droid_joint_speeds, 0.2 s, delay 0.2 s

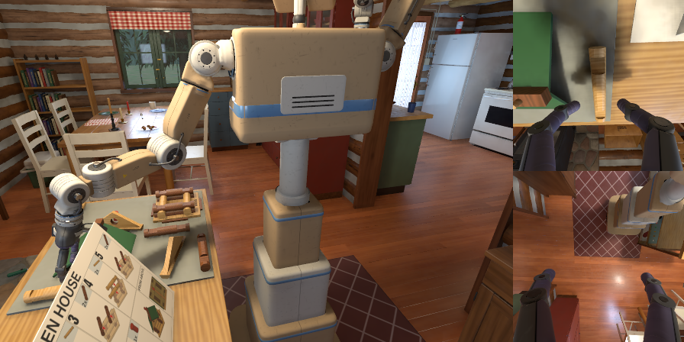R joints -3 146 20 117 -64 53 53, 283 -376 545, 0 0 -100, 0 100 0, 126, tips 0 -74 146, 0 74 147. L joints -5 24 127 68 6 -78 -130, -170 702 97, 0 25 -97, -100 -1 -1, 56, tips 0 37 146, 0 -36 147. Torso joints 748. Base. Camera -867 344 635, 89 -21 -40, -24 -97 -1

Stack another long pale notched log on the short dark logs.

[0.00, 0.00, 0.00, 0.00, 0.00, 0.00, 0.00, 0.00, 0.000, 0.000, 0.000, 0.000, 0.000, 0.000, -0.01, 0.01, 0.01, -0.04, -0.01, 0.03, 0.01, 0.56, 0.000, 0.000, 0.000, 0.000, 0.000, 0.000, 0.000, 0.000, 0.000, 0.00]
